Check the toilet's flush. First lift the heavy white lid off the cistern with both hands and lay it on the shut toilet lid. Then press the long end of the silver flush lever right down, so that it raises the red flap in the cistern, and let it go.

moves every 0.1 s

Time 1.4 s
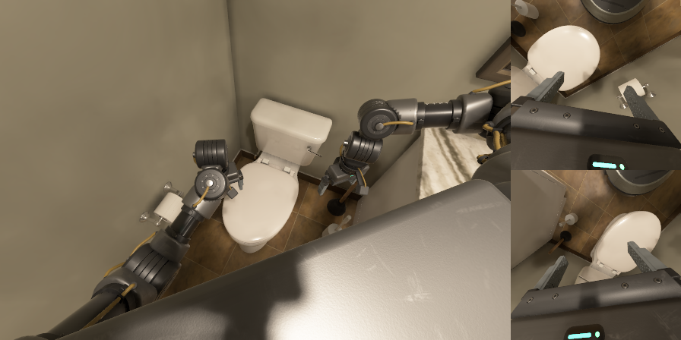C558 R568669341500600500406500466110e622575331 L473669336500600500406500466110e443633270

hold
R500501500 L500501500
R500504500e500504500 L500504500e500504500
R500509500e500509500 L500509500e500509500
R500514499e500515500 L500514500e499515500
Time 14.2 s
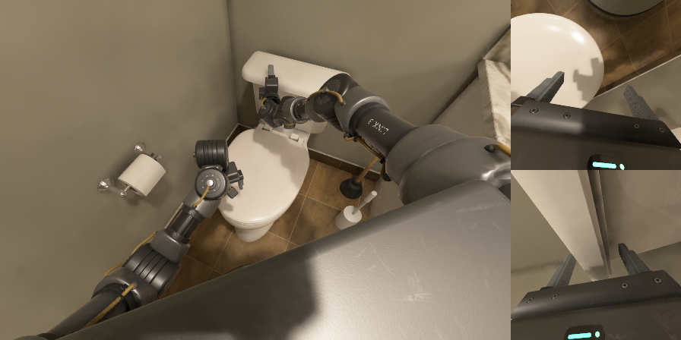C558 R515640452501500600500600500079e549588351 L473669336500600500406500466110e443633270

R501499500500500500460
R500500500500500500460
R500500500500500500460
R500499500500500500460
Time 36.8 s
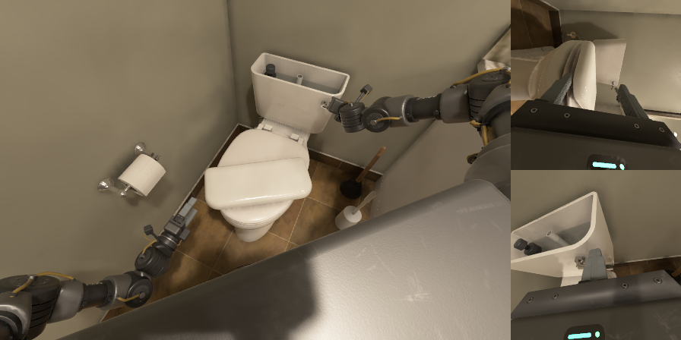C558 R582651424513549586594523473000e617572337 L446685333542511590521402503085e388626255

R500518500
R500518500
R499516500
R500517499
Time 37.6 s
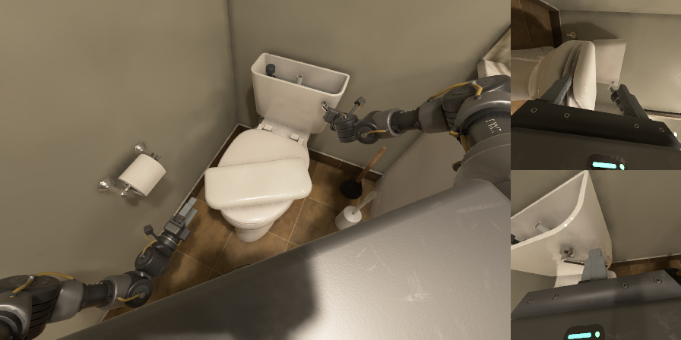C558 R582662425513548587593524473000e611580339 L446685333542511590520402502085e388626255

hold
hold
R500512497
hold
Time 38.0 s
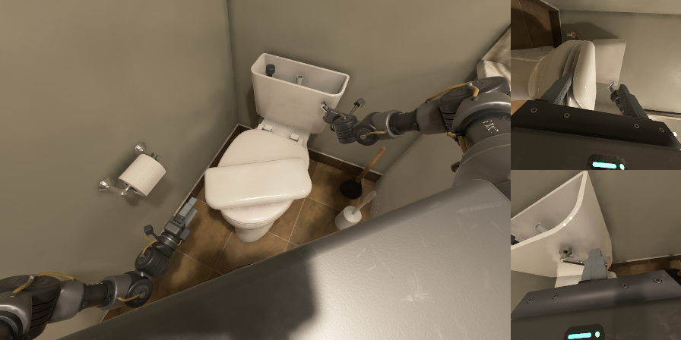C557 R582663426513547587593524473000e611581339 L446685333542511590520402502085e388627255

R500511497
hold
hold
hold
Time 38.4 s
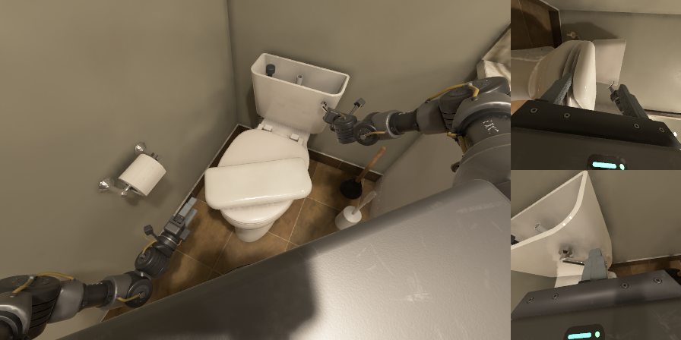C558 R582663426513547587593524473000e611581339 L446685333542511590520402502085e388627255

hold
hold
hold
hold
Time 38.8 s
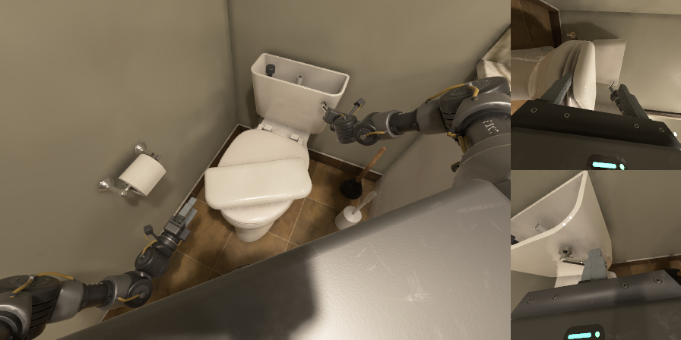C558 R582663426513547587593524473000e611581339 L446685333542511590520402502085e388627255

hold
hold
hold
hold
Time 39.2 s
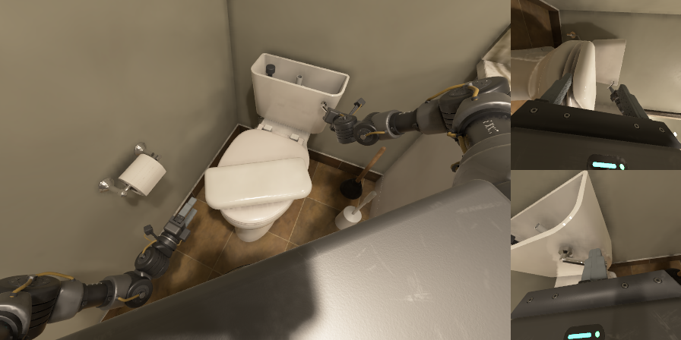C558 R582663426513547587593524473000e611581339 L446685333542511590520402502085e388626255

hold
hold
hold
hold
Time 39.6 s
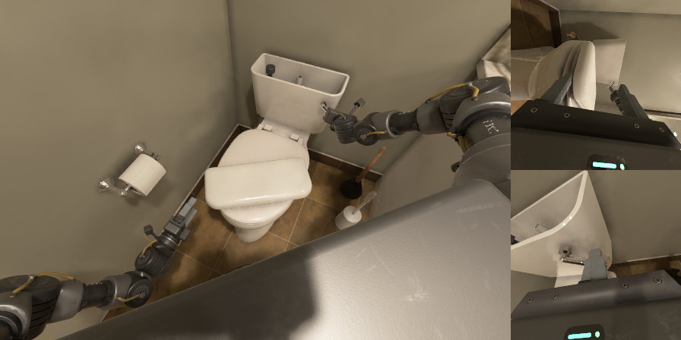C558 R582663426513547587593524473000e611581339 L446685333542511590520402502085e388626255

hold
hold
hold
hold
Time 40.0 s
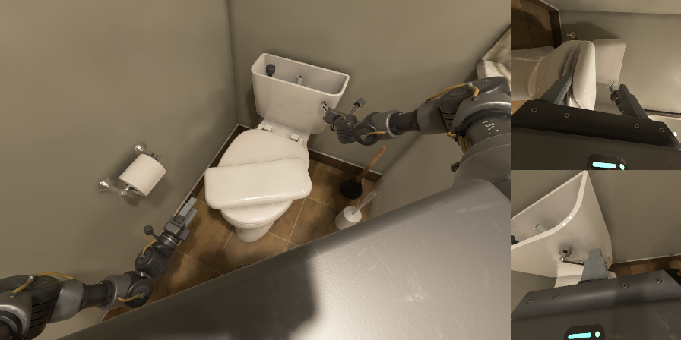C558 R582663426513547587593524473000e611581339 L446685333542511590520402502085e388626255

hold
hold
hold
hold
